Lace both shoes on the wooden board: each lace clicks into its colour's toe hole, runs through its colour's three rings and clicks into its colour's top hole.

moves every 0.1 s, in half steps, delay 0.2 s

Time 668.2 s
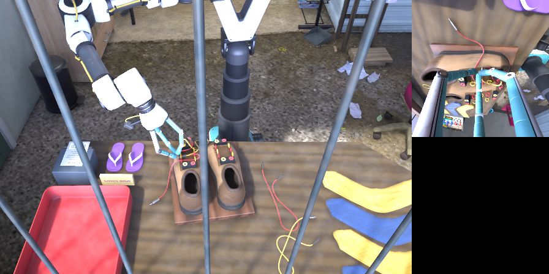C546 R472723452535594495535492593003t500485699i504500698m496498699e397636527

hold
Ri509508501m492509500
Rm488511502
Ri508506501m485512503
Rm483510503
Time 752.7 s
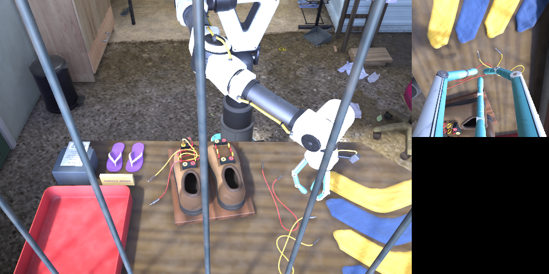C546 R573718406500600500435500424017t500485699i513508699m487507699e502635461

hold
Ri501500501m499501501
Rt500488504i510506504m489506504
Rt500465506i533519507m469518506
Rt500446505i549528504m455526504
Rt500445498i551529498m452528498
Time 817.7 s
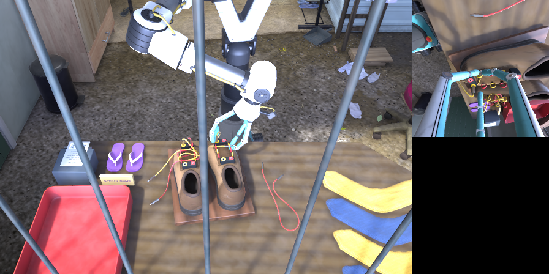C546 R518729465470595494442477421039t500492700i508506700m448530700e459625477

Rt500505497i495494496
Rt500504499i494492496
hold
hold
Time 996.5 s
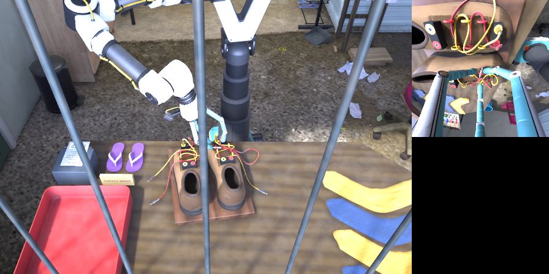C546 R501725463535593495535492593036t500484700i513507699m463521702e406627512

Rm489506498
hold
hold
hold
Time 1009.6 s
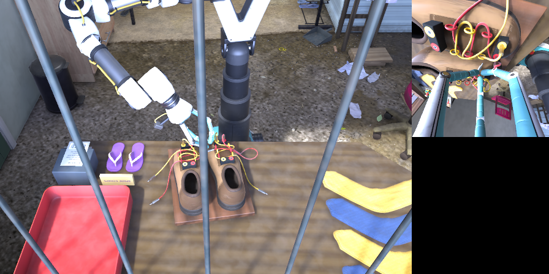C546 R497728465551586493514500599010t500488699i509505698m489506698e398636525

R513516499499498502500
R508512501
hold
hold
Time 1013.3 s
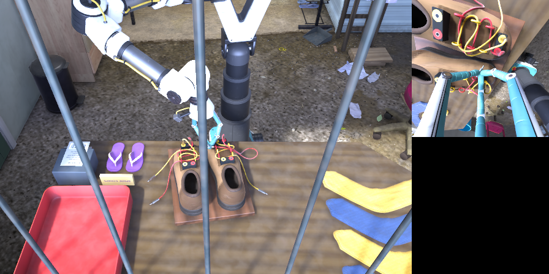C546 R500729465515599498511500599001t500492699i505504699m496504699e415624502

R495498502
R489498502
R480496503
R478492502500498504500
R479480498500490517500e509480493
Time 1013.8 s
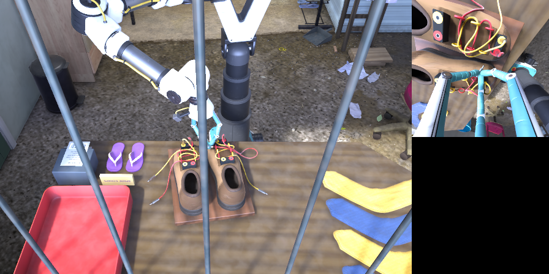C546 R498729465514599498511500599001t500492699i505504699m496504699e413625504

R484468496499484530500e535460471
R488456493497478540500
R490452494497476546500
R488450493499476547500
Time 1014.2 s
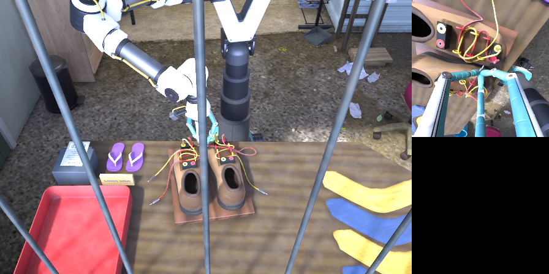C546 R494726465505600499505501600001t500492699i505504699m496504699e418620500

R484448492502478546500
R475444492502482539500
R468438494501486535500
R457432494500492528500
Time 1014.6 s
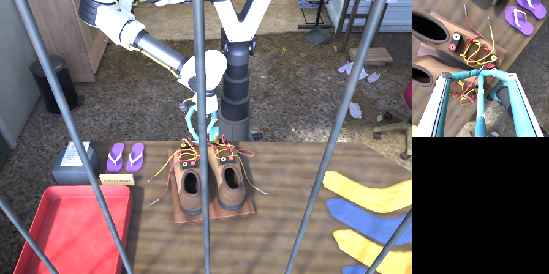C546 R490718463479598497491501600001t500492699i505504699m496504699e429611493

R453428495500496523500e499460514
R446424494498498521500e489460524
R444422495499498519500e483462528
R443422497500500517500e480466531
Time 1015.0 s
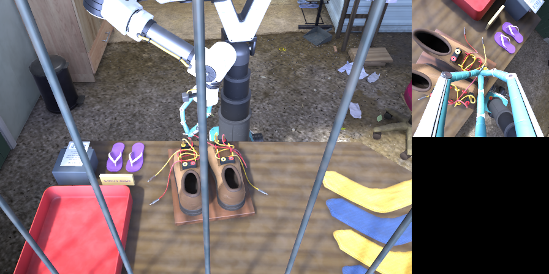C546 R481706461464593495486500599001t500492699i505504699m496504699e430604495

R443422497498500516500
R444422495498500516500
R444422495497500518500
R444422495497500518500
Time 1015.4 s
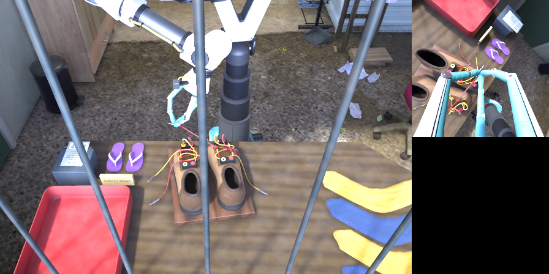C546 R471694460456589494486499599001t500492699i505504699m496504699e427598500

R444422495497500518500
R444422495498500516500
R446426496498500516500
R457438496499500514500e488478525
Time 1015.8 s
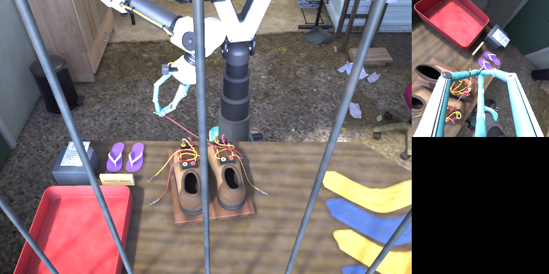C546 R461680459447585493486499599001t500492699i505504699m496504699e424594505

R470454499500500511500
R485472501
hold
hold
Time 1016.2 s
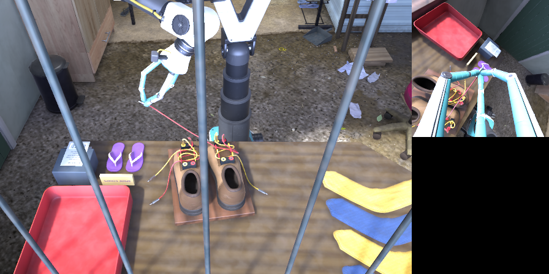C546 R453671458441581492486499599001t500492699i505504699m496504699e422591509

R501496503499500502500
hold
hold
hold
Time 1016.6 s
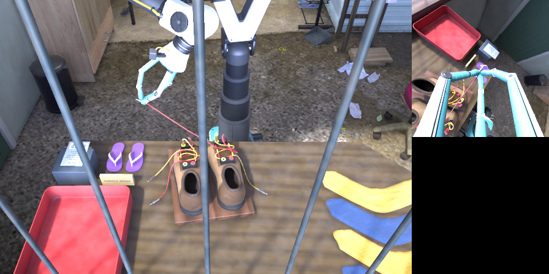C546 R452670458441580492486499599001t500492699i505504699m496504699e422591509

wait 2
R494488500499500497500
R483476500
R470462499500502496500
R460452497500502494500
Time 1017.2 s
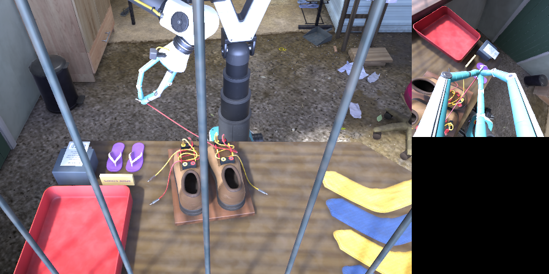C546 R452669457441580492486499599001t500492699i505504699m496504699e421591510

R457446496499502491500
R455444495499502491500
R458446499497500490500
R468452505499496487500
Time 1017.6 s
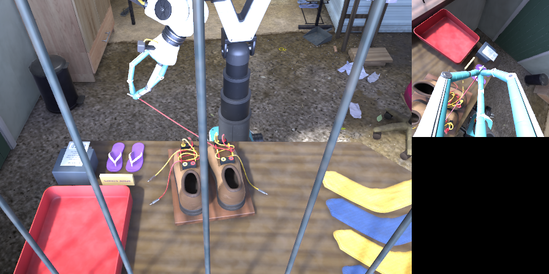C546 R445662456444583493487500599001t500492699i505504699m496504700e415591516

R507478526507488481500
R550506549517478479500e478516519
R582528564521470474500e483518511
R597536570522466470500e484522509
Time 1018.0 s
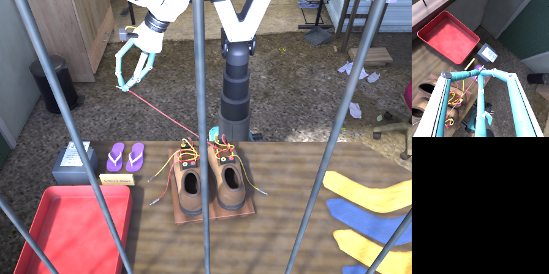C546 R442656458452587492483499599001t500492699i505504699m496504699e410594522

R598540573519464467500e479530511
R598540574517462466500e476534512
R598540574516462465500e474538511
R598540574514462465500e477538510
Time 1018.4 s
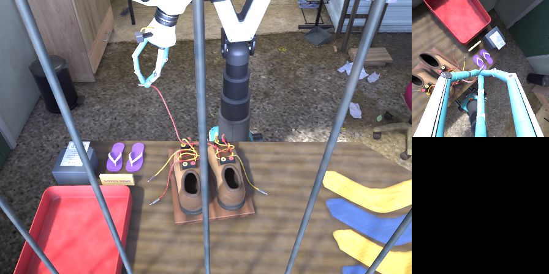C546 R458663469468595495463492593001t500492699i505504699m496504699e408597523

R597542570513460466500e480534507
R599544566510456468500
R603546555508450473500
R607548544505444481500
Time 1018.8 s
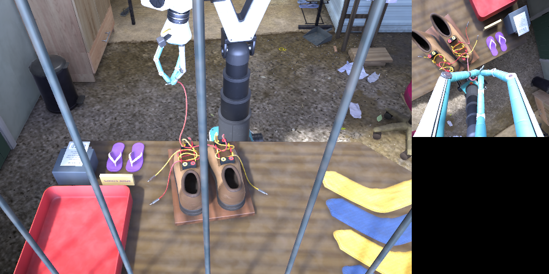C546 R475671482488599498442494581001t500492699i505504699m496504699e406601523

R612554531504436489500e540492442
R616556521503430493500e563486426
R619560514503424497500e579486413
R619560510503422499500e589492408
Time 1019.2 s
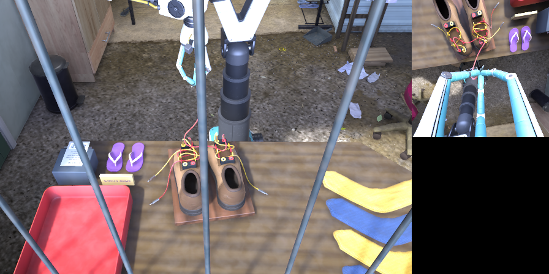C546 R494680489498600500418499557001t500492699i505504699m496504699e413600513

R614564504501422498500e594502412
R608566499501422498500e592514418
R597574488501422498500e587528424
R587582476501422498500e581542430
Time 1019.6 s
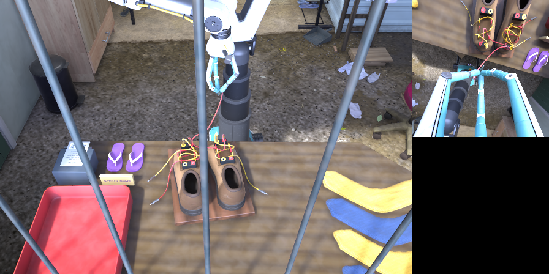C546 R513690490498600501401498515001t500492699i505504699m496504699e431598497

R575592462501422498500e571556438
R565598454501422498500e564562445
R559602448501422498500e557568451
R556604444501422498500e560570457
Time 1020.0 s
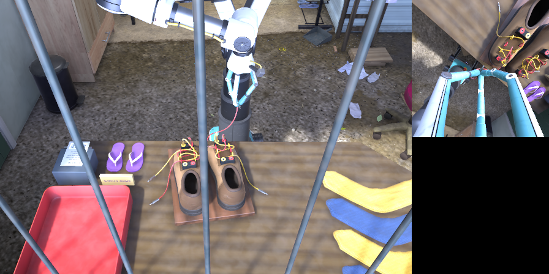C546 R527705485498600501405499470001t500492699i505504699m496504699e446606486

R556604444499420497500e562570462
R555602446499422497500
R551596451499430497500
R544588459500442500500
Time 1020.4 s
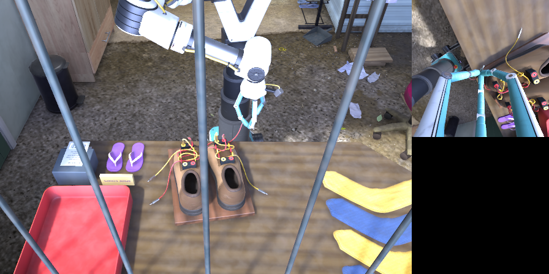C546 R537722476498600502427500431001t500492699i505504699m496504699e458617479

R533576470498462499500
R524562483
R518554492
R515550495
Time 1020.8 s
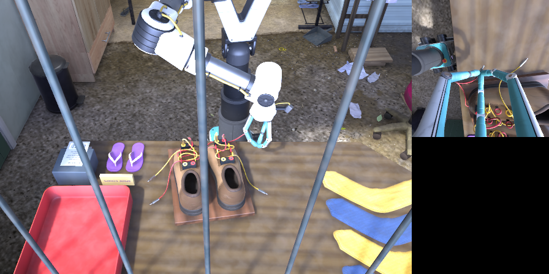C546 R544737469498600502452501412001t500492699i505504699m496504699e466627475

R515550495
R515548495
R512542496
R511536498
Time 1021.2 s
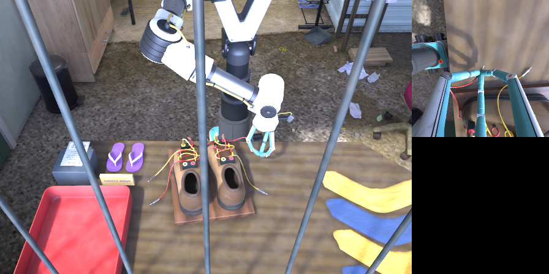C546 R546746468498600501453500412001t500492699i505504699m496504699e469633475

hold
R504510500
hold
R501500503
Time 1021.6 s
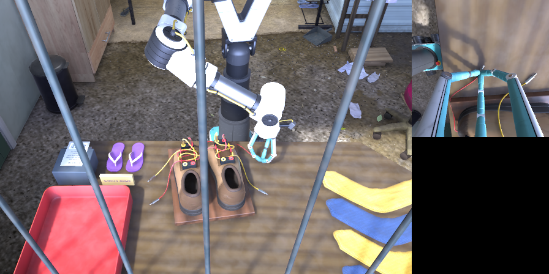C546 R548752467499600501453500412001t500492699i505504699m496504699e471636474

hold
hold
Rt500497499i504501500m496500499
hold
Rt500497499i504502500m495501500
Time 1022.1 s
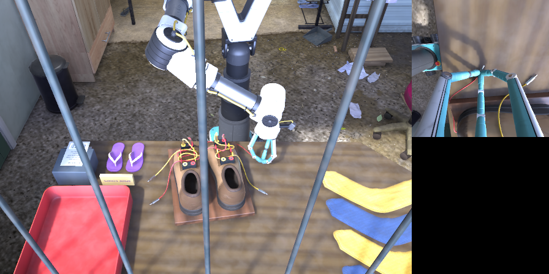C546 R548752467499600501453500412001t500492699i505504699m496504699e471636474

Rt500495500i505502500m494503501
Rt500496501i505502500m494503501
Ri504502500
hold
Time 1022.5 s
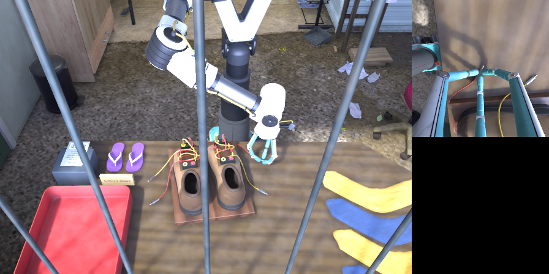C546 R548752467499600501453500412013t500486699i511506699m489506699e471636474

hold
hold
hold
R501486503t500502499i497499499m504498499
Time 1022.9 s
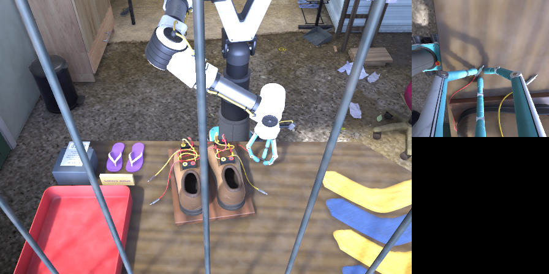C546 R548752467499600501453500412018t500485699i514508699m486507700e471636474

R501476503500504500500t500507498i492496497m509495497
R501470503500524500500t500501500i499499500m502499500e496480500
R500476504500546500500t500498501m497502501
R502484507500570500500i504502502
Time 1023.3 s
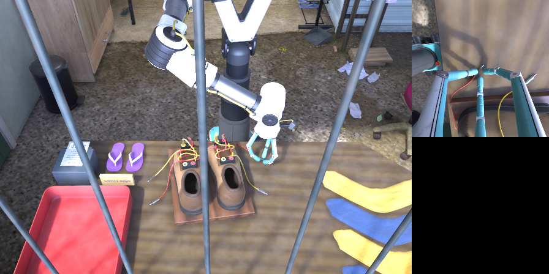C546 R548750467499600501452500412007t500489698i509505697m492504698e471635474

R501492509498586499500
R501498509498596499500
R501498509498598499500
R501500509500596500500e500496500
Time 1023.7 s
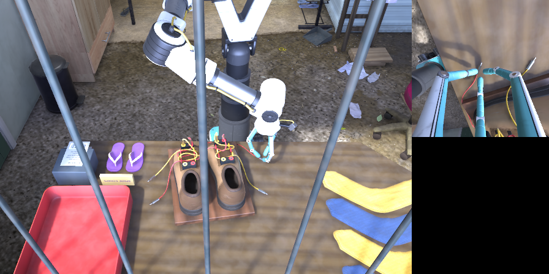C546 R548748468500600501421500438015t500486699i512507699m488507699e470633475

R501500509500586500500
R502498507500560500500
hold
hold
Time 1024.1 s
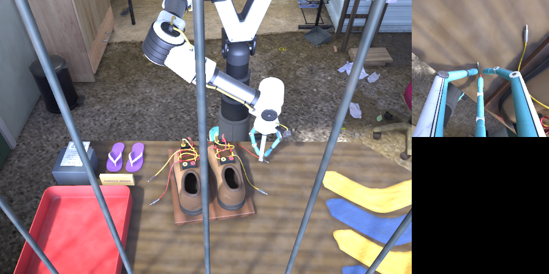C546 R547748469500600501401500486016t500486699i512507699m488507699e470632475

hold
R502498501
hold
R503504503500508500500
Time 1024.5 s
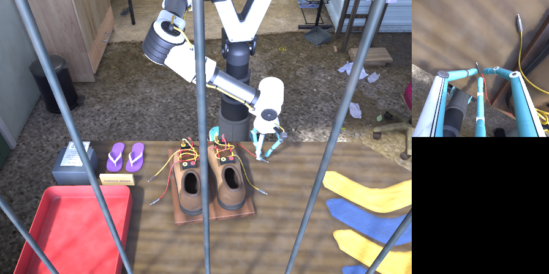C546 R548748469500600501400500495016t500486699i512507699m488507699e470632475

R505516508497522501500
R507524509497528501500
R505528508
R503522503500510500500
hold
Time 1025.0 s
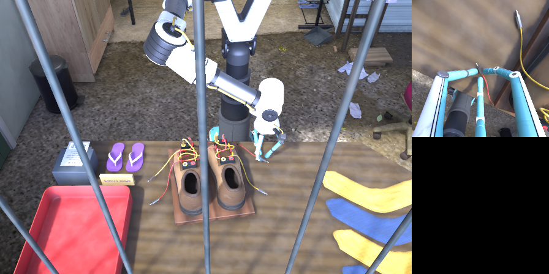C546 R548751470500600500400500506016t500486699i512507699m488507699e472634474

hold
R501502503
hold
hold
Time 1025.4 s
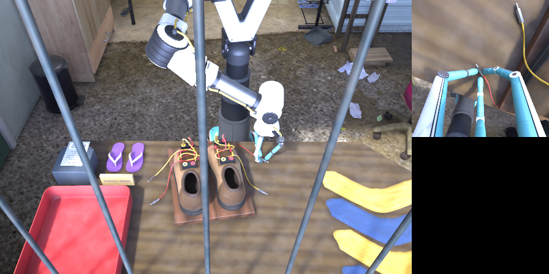C546 R548753470500600500400500509016t500486699i512507699m488507699e472635474

Rt500504500i496498500m504498500
hold
Rt500504500
Rt500504500i496498500m504498500
Rt500505500i501500500
Rt500505500m499500500
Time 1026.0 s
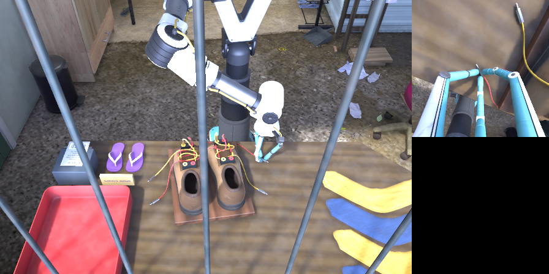C546 R548753470500600500400500509009t500489699i510506699m490506699e472635474

Rt500505500
Rt500501500i499499500m501500500
Rt500505498i493495498m508496498
Rt500506497i491494497m510494497
Ri491494497m508495497
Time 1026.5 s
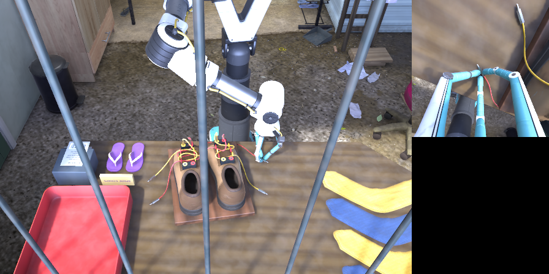C546 R549752470500600500400500509006t500494700i511507699m492505699e472635474

Rt500506498i491495497
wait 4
R499494502
R499482502
R499468502
R501456503
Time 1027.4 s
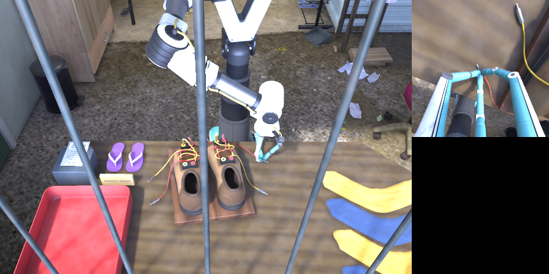C546 R548752470500600500400500509001t500495699i509505699m495503699e471634474

R503458503
hold
hold
hold
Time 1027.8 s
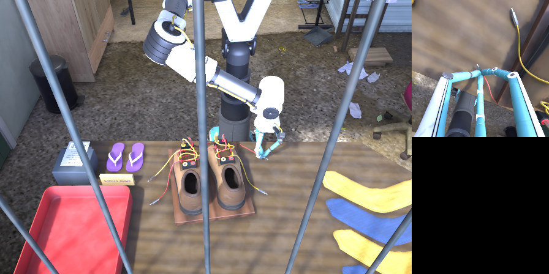C546 R548746470500600500400500508001t500495699i508505699m495503699e470631475

hold
R499476504499502502500
R495454509499506502500
R482424523496518505500
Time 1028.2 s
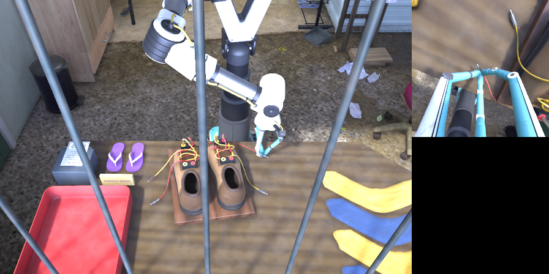C546 R548745470500600500400500509001t500495699i508505699m495503699e470630475

R467404541495530507500e467426513
R454392551492542510500e465410519
R448386557492546510500
R446386561491548512500
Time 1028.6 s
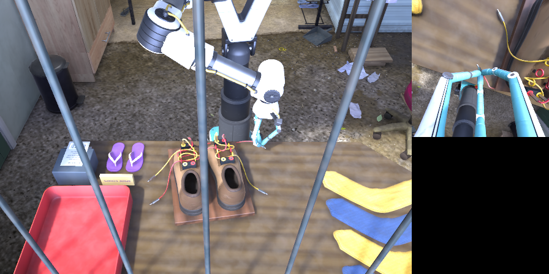C546 R543731475497600497403498523001t500495699i508505699m495503699e466619476

R446386561491550512500
R445388560489550511500
R440388554487550510500e458416542
R433392545487548510500e450420547
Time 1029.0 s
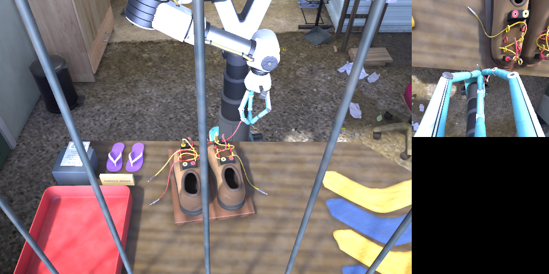C546 R533712484490599493413495550001t500495699i508505699m495503699e459605481

R425396533487548510500e439426553
R415402521486548508500e425440561
R406406511486548508500e416450568
R400408502484548507500
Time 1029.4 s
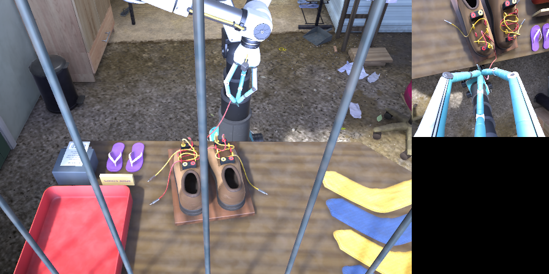C546 R520694489483598489431496572001t500495699i508505699m495503699e450591490

R399410500484548509500
R402416492482548508500
R405424480480548507500
R409436463481548505500e428494564
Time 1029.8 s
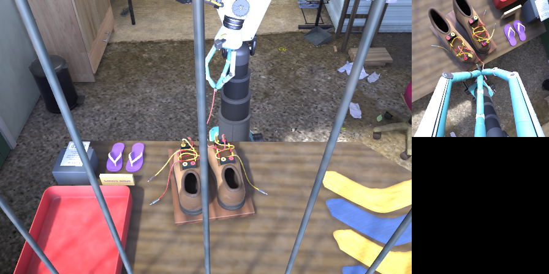C546 R503679488477596485454502589001t500495699i508505699m495503699e435585502

R412448444479546505500e438502555
R415460431479546505500e450508545
R419466421477546504500e458512535
R419470415477546504500
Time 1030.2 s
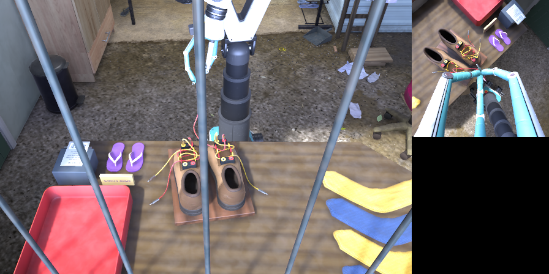C546 R487670480470594481479513597001t500495699i508505699m495503699e424585512

R421470411475546503500
R421472411473544504500
R421472411473544504500
R420472413473542503500e482510514
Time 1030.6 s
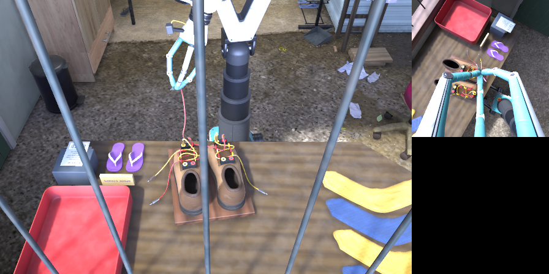C546 R473665464464590478505526596001t500495699i508505699m495503699e419587515

R421472416473542503500e484506513
R428468427476536501500
R437464441478528500500
R449458459
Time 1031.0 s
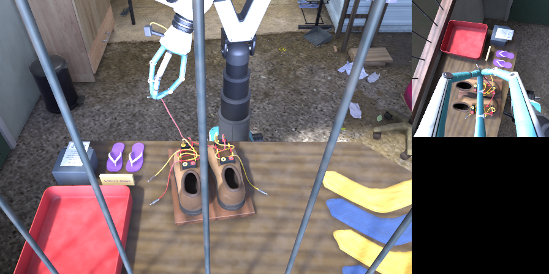C546 R459661449457587475528539588001t500495699i508505699m495503699e417588517

R458456475491508501500
R465452486
R469452490
R475456492
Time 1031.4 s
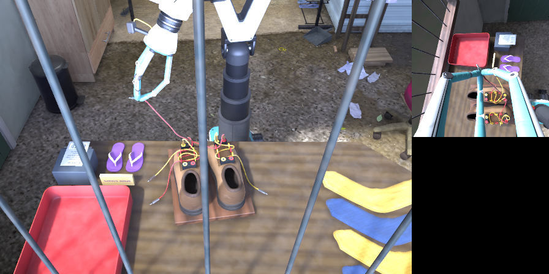C546 R451654443456585473534544583001t500495699i508505699m495503699e415588519

R480466496
R488478498
hold
hold
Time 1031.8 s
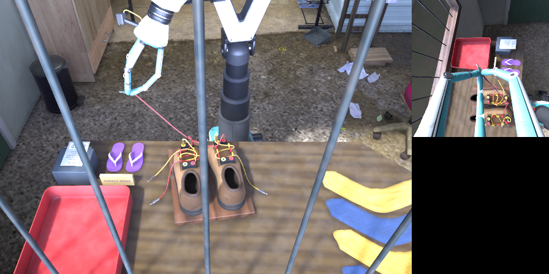C546 R447648441455585472534545583001t500495699i508505699m495503699e414588521

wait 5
R502498505
R501500515503498497500
R497504529508494495500
R492510555514486491500e460528538
